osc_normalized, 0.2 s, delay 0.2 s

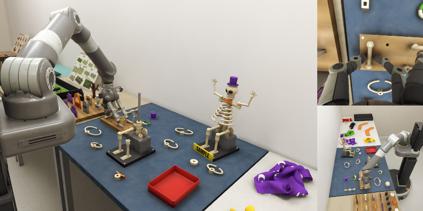R 512 481 46, 5 1 -100, 19 -98 0, 23, tips 0 -24 176, 30 125 157, 0 22 178, -30 125 157. Base. Camera -13 -755 636, 54 76 -37, 82 -56 5

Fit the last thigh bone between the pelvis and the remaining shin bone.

[0.000, 0.000, 0.000, 0.000, 0.000, 0.000, 0.85, 0.000, 0.008, 0.000, 0.000, 0.000, 0.000, 0.000, -0.016, 0.000, 0.000, 0.000, 0.000, 0.000, 0.000, 0.000]
